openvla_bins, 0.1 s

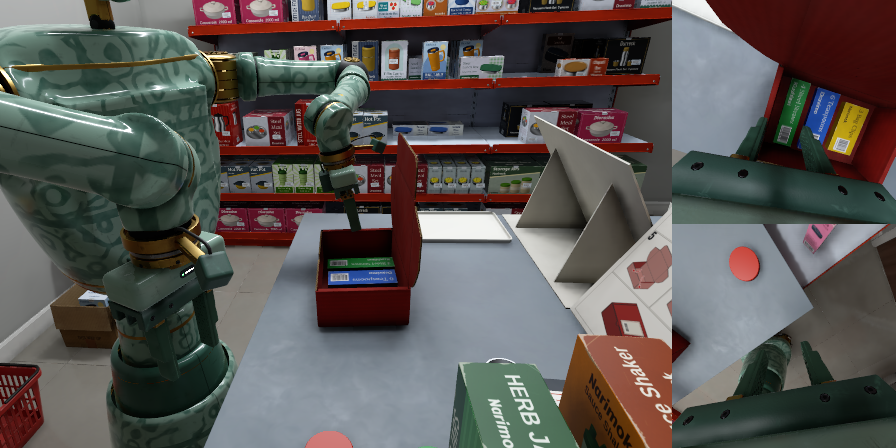R -160 138 446, 3 91 42, -47 38 -79, 46. L 36 -9 843, 24 88 41, 7 40 -91, 46. Base. Camera 1301, -3 -91 -41

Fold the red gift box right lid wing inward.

128 128 128 128 128 128 107 128 128 128 128 128 128 107 130 120 137
